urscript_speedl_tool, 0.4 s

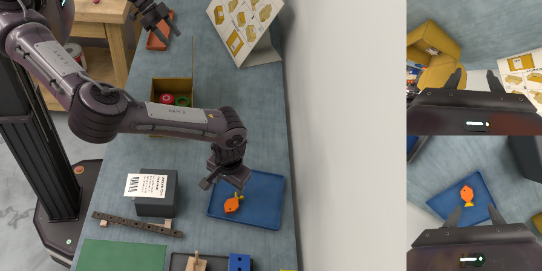R 87 928 597, 8 99 12, -80 -1 60, 63. L -97 862 1182, 63 70 -35, 48 0 88, 60. Base. Camera 1020, 1 77 64, 100 -2 0

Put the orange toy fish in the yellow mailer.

speedl(in_tool([0.017, -0.041, 0.050, 0.01, 0.04, -0.03]), a=5) # right
rq_move(109) # right
speedl(in_tool([0.000, 0.000, 0.000, 0.00, 0.00, 0.00]), a=5) # left
rq_move(116) # left
set_base([0.000, 0.000, 0.000])
